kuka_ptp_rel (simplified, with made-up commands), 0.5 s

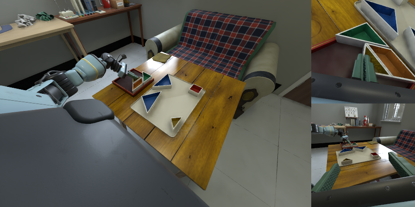R joints 44 33 23 117 112 -79 119, 469 -280 897, 36 93 -7, 91 -33 27, 110. L joints 70 62 -31 54 -62 65 -78, 594 551 670, 55 -55 -64, -69 -72 3, 2. Torso joints 253. Base. Head 40 52. Camera 218 48 1145, 47 40 -79, 64 -77 0

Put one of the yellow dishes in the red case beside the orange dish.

L: PTP_REL {A1 0.23, A2 -0.39, A3 -0.09, A4 -0.67, A5 -0.12, A6 0.12, A7 -0.39}
L: GRIP(0.0)
